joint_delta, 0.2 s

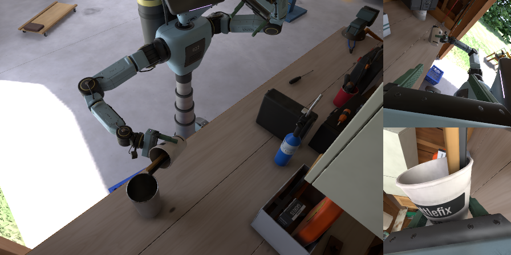R joints -48 80 41 99 -10 31 -29, 477 -461 219, 83 55 -13, 16 -45 -88, 78. L joints 99 27 -38 92 -59 88 15, 358 38 533, -6 -84 -54, -93 -16 34, 110. Torso joints 401. Camera 932 -762 1066, -46 41 -79, 66 75 0

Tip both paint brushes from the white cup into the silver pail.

R502504510457533550567494
